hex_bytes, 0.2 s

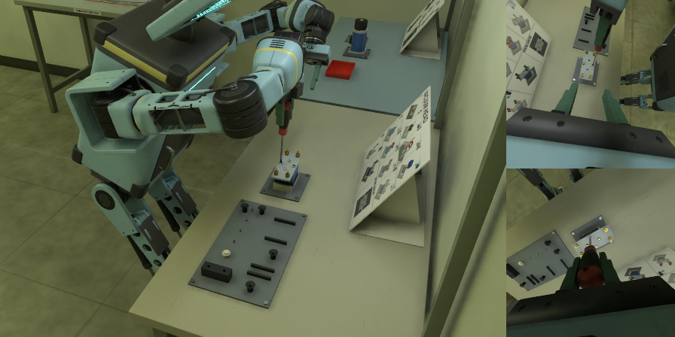R 92 626 1145, 0 100 2, 58 -2 81, 33. L 156 593 1300, -23 75 -62, -94 0 35, 46. Base. Camera 856, 0 57 82, 100 -1 0

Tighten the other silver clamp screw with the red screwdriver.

8057F18017F580ED84FEC80080080080080080093F800800800
